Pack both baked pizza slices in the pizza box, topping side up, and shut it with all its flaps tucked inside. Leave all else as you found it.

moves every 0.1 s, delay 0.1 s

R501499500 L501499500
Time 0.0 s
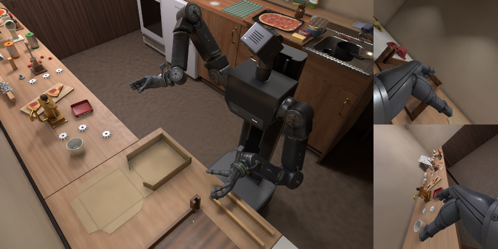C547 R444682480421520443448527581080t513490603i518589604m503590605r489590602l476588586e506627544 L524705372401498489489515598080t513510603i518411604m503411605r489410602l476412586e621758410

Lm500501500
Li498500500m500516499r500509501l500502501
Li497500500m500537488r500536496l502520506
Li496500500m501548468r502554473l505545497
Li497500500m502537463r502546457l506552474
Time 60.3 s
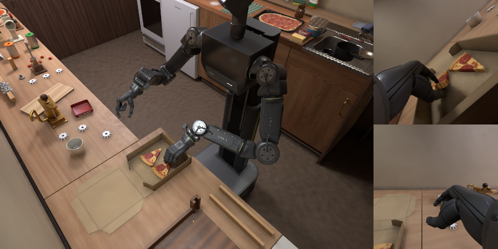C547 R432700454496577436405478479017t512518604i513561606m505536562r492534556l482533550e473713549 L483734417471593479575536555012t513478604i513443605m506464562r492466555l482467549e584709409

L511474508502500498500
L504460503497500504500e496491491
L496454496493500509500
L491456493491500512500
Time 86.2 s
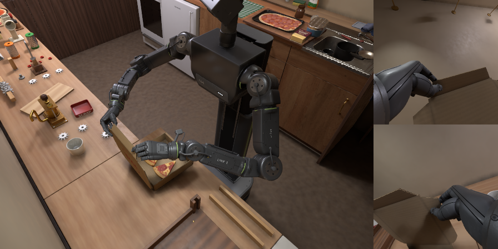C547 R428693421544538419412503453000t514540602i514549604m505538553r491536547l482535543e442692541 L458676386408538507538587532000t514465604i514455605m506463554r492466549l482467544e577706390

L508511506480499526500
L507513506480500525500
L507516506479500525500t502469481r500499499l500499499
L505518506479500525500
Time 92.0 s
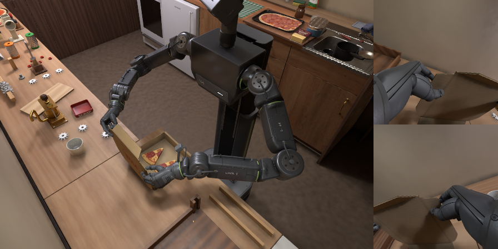C547 R428694421544538419412503453000t513539603i514548604m505538553r491536547l482535543e442692541 L464694377426539555556493582002t513473605i514451606m505463562r492466556l482467550e586681374

Lt500495500i500505500
Lt500495500i500505500
Lt500495500i500501500
Lt500494498i501508497
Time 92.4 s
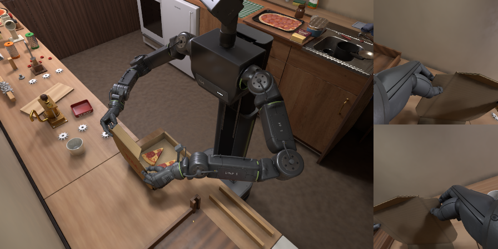C547 R428694421544538419412503453000t514539603i514548604m505538553r491536547l482535543e442692541 L464694377426539554556493582000t513468605i514455606m505463562r492466556l482467550e586680374

Lt502480491i504521490m500500498r500500498l500500498
Lt504469482i507532481m500500497
Lt506464478i508533478r500500497l501500498
Lm500500497l501500498
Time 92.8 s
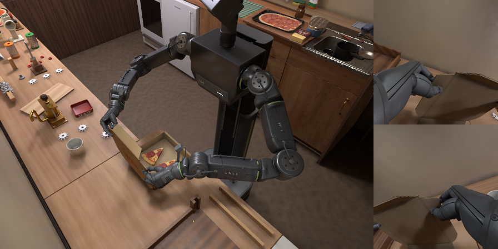C547 R428694421544538419412503453000t514539603i514548604m505538553r491536547l482535543e442692541 L464694377426539555557493582000t513467604i514458605m505463559r492466553l482467548e586680374

Lm500500497r500500498
Lt505466479r500500498l500500498
Lm500500497r500500498l500500498
L501499500
Li508533477m500500498r500500498l500500498
Lm500500498r500500498
hold
Lt506466479m500500498r500499498l500499499
hold
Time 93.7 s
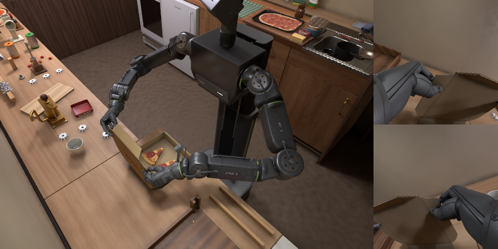C547 R428694421544538419412503453000t514539603i514548604m505538553r491536547l482535543e442692541 L464694377426539555557493582000t512467604i514458605m505463553r492465548l482466544e586680374

hold
R502501500499505499500 L502500501501495502500
R502502500497511498500 L502500502502490504500m500499499r499499499l500499499
R502503500495517496500 L503501503503484506500
R502503499494520496500 L503501504503481508500
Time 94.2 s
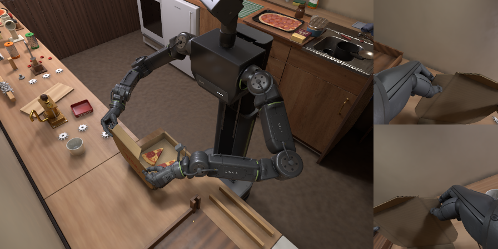C547 R428694421538536415408503461000t514540603i514548604m505538553r491536547l482535543e445697540 L465694377421536549550493586000t512466604i514458605m505462552r491465547l482465543e586685376

R502503499493523496500 L503502504502478508500
R502503500494524496500 L503502504502477507500
R503503500496525498500 L503501505501476505500e487543532
R504503501498526499500 L502501505500475502500e482539531
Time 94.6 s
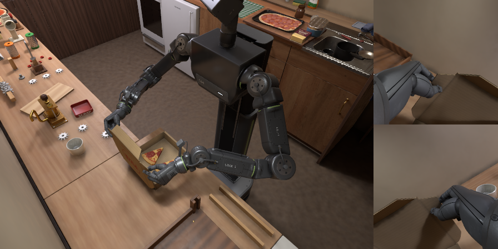C547 R428694420518529406402505483000t513540602i514549604m505538553r491536547l482535543e457710534 L465695378410530531530494595000t512466604i514458605m505462552r491464547l482465543e585699385

R504502502500526500500 L502500505499474501500e477535531
R505502502501526500500 L502500505499474500500e474532531
R505502501501527500500 L501500506499474500500i507532478r500499500e471529531
R506501501501527501500 L501499507498474500500e468527532
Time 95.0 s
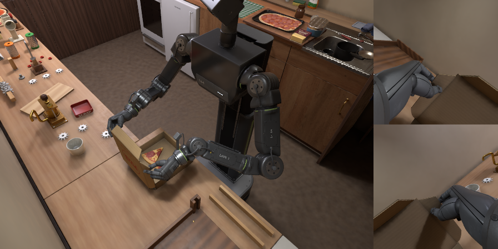C547 R429695420493530405401505509000t513540602i514549604m505538553r491536547l482535543e468719524 L465695378405530506504494600000t512467604i514458605m505462552r491464547l482465543e578709393

R508501500501527501500 L501499509498474500500e465527538
R510501499501526501500 L500499511498475500500e462527545
R512501497501523501500 L499498513499478500500e463525549
R513500496500519501500 L498499514499482500500e468521549
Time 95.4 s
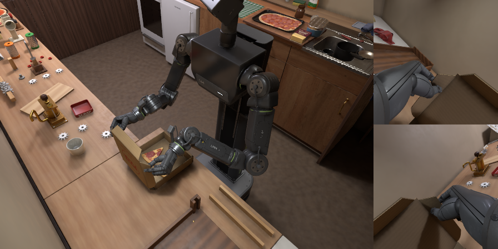C547 R430695421467531411406503535000t513540602i514549604m505538553r491536547l482535543e479723513 L466695380407531481479496598000t511466604i514457605m505462552r491464547l482465543e567717406

R512501497499508502500 L499499512498492501500t508466480e484517539
R509501500497496503500t505522487 L501500509497503503500e504512526
R506502504496486505500 L504501506495512505500t508469481i508535477e522507508
R503503507495480506500 L506501503494517506500e534501493
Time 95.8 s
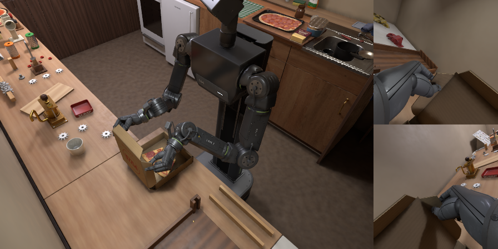C547 R432695421464528411407501537000t513543601i514551605m505538553r491536547l482535543e481724513 L466695382407528477475498597000t512463603i514454606m505462552r491464547l482465543e566721415

R502503508495478506500 L508501501494519507500t507471482e540495482
R501503509495477506500 L509501500494520507500
R500503509495478505500t504521488i507467479e474486548 L509501499495519506500
R500502509496480505500 L509501499495517505500i509537475
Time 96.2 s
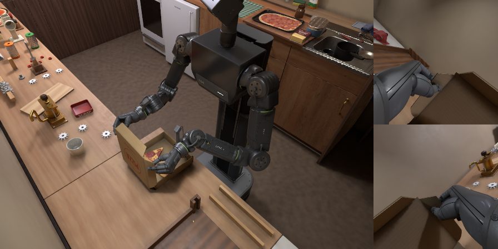C547 R433695423485521403401496514000t513541602i514550604m505538553r491536547l482535543e474721528 L469696382402521495495503600000t512464603i514455606m505462552r491464547l482465543e578719409

R500502507497486503500 L507500499497512504500
R500501505t505524485i507469480 Lt508469480i509535476
hold
hold
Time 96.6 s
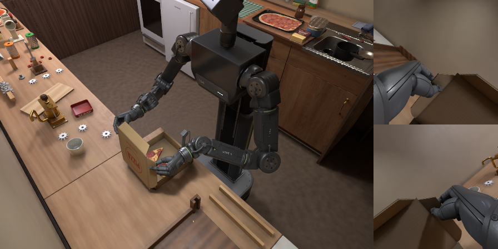C547 R433695425496519402400493502000t513540603i514549604m505538553r491536547l482535543e469718535 L470696383402518504505505600000t513466604i514457605m505462552r491464547l482465543e584717406

L502499500t507467480i508534478
hold
L501499501500500500500
hold
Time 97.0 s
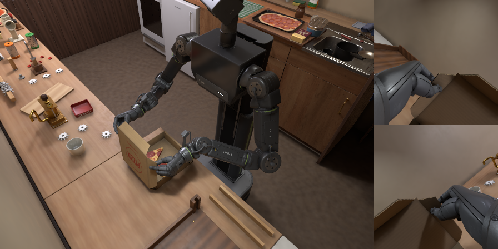C547 R433695425497519402400493502000t513540603i514549604m505538553r491536547l482535543e469718535 L470696383402518505506505600000t513466604i514457605m505462552r491464547l482465543e584717406

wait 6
Lt507468481i508532479
Lt503483493i503517492
Lt500501500i500499500
Lt500501500
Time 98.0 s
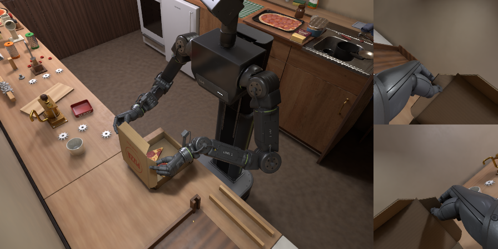C547 R433695425497519402400493502000t513540603i514549604m505538553r491536547l482535543e469718535 L470696383402518505506505600000t513467604i514456606m505462552r491464547l482465543e584717405

Lt500501500i499499500
Lt500501500i499499500
Lt500502500i500498500
Lt500506500i499493499m500500502r500500502l500501501
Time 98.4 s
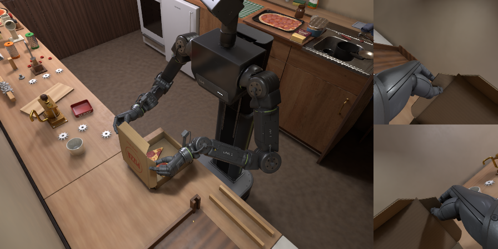C547 R433695425497519402400493502000t513540602i514549604m505538553r491536547l482535543e469718535 L470696383402518505506505600000t513469604i513454606m505462552r491464547l482465543e584717406

Lt500506500i499492499m500501506r500502505l500502504
Lt500503500i499494499m500501504r500501503l500501503
Li500498500m500501506r500502505
L503499500500501500500t500499500m500499503r500501504l501501503
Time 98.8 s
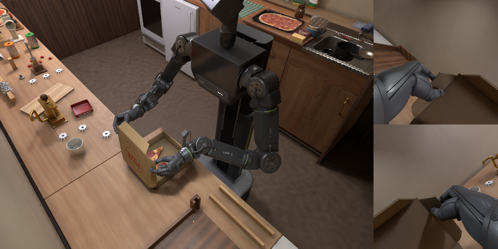C547 R433695425497519402400493502000t513540602i514549604m505538553r491536547l482535543e469718535 L470696383402518505506505600006t512474604i513447605m505463557r491465551l481467546e584717406

L506499498499502500500i500501500m500499503
L509499496499504500500i500501500m500500502
L511500495499505500500m500500502r500500501l500500502
L510500496
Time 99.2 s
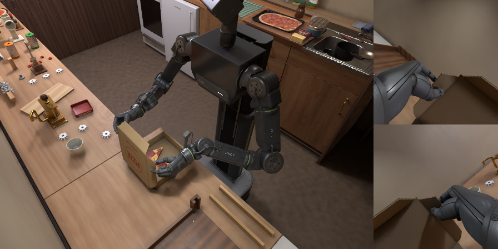C547 R433695425497519402400493502000t513540602i514549604m505538553r491536547l482535543e469718535 L472695382402518508509506599005t513473604i513448605m505463561r491466555l482468549e588715404

L506500498500503500500m500500501
hold
L501499501i500499500m500501501
Lt500495500i500504500
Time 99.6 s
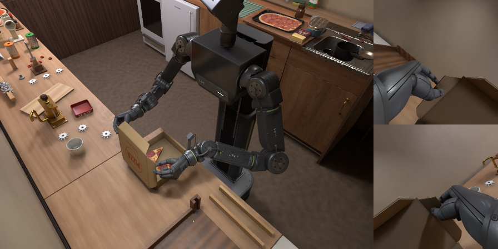C547 R433695425497519402400493502000t513540602i514549604m505538553r491536547l482535543e469718535 L474696381402518510511506599005t513473604i513448605m505463562r491466555l482467550e590714402

hold
hold
Lt500495500i500504500
Lt500496500i501504500
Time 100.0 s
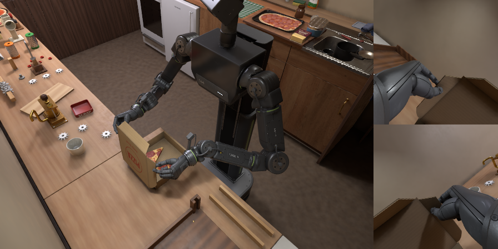C547 R433695425497519402400493502000t513540602i514549604m505538553r491536547l482535543e469718535 L474696381402518510512506599000t513468604i513451605m505464562r491466555l482467550e590714402

Lt500496500
Lt501497498i501505498
Lt502483492i503517492m500500498r500500498l501499499
Lt504472484i506528483m500500497l501500498
Lt505468480i507531479r500500497
Lt505469481i507530480m500500497l500500498
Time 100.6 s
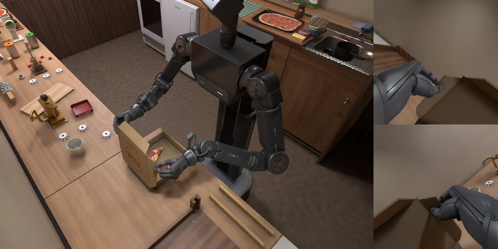C547 R433695425497519402400493502000t513540602i514549604m505538553r491536547l482535543e469718535 L474696381402518510512506599000t513464603i514455605m505463560r492466554l482467548e590714402

Lm500500497r500500498l500500498
L501500502500495500500r500500498
R502501500500500500500 L502500505501487501500m500500497r500500498l501499498
R503501500 L502500508501480501500e477525538
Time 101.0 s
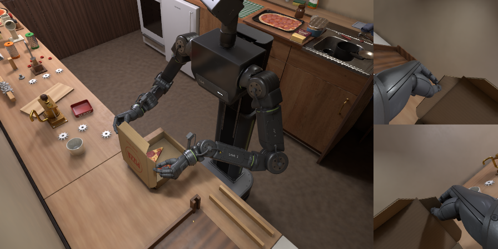C547 R433695425497519402400493502000t513540602i514549604m505538553r491536547l482535543e469718535 L474696381402518506507506600000t512463603i514455605m505463557r492466551l482467546e589716405

R504502500 L502500510501476502500t505471482i507531480m500500497r500500498l500499498e470527546
R504502499t504524486 L500500513502475500500e464524548
R504502498500499500500 L499500516502474498500e459521549
R504501497 L497499519503479495500t506473483i508532478m500499498r500499498l500499499
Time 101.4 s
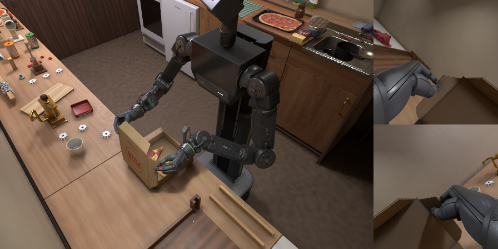C547 R434695425497518402400493502000t513541602i514549604m505538553r491536547l482535543e470718535 L474696384403518481482504598000t512461602i514453605m505463554r492466549l482466544e579724419

R504502496 L494499522503486491500
R505501496t505522487 L492498522504493489500t506475485l500499499
L490498520504498489500t506478487r500499499
R505501496t505520488 L491499515503500492500t506483490
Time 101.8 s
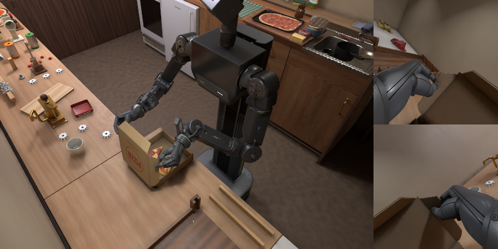C547 R434695425497519402400493502000t513542601i513551604m505538553r491536547l482535543e470718535 L473696388409527470469504595000t511455599i513448606m505462553r492465548l482465543e571726426

L493500510501502495500t506486492r500499499
R504501497500500499500t505518489 L497500502500504499500t506482488
R502501499 L502500494499506502500
R501501500499501500500 L505500489499507504500t505479486
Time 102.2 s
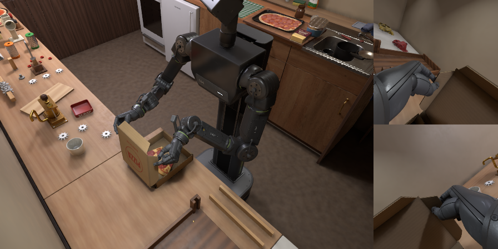C547 R434695425496519402400493502000t513542601i513551604m505538553r491536547l482535543e470719535 L473696389410531471471504596000t512455600i513447606m505462553r492464547l482465543e568726426

R500501501i508466478 L507500487499507505500
R500501502 L506500490e518496485
Rt504521488i507468479 L504500494i508537479e512497489
Rt504523487 L503499497499502501500e506498493
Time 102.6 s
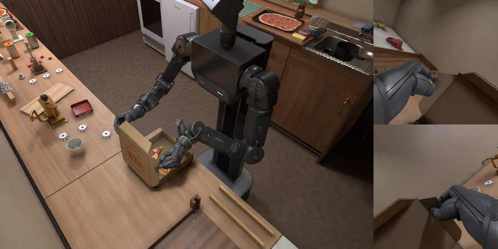C547 R434695425496518402400493503000t513539602i514548604m505538553r491536547l482535543e471719535 L474696386407527476476503597000t510455600i513449606m505462553r492464547l482465543e573725423

hold
hold
hold
R501499500 Lt507478485i507534480
hold
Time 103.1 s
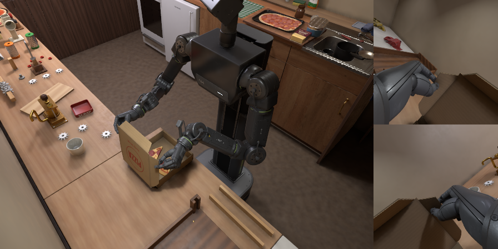C547 R433695425496518402400493503000t513539603i514548604m505538553r491536547l482535543e471719535 L474696386406527477477504597000t511456600i513450606m505462552r492464547l482465543e574725422

hold
hold
hold
hold
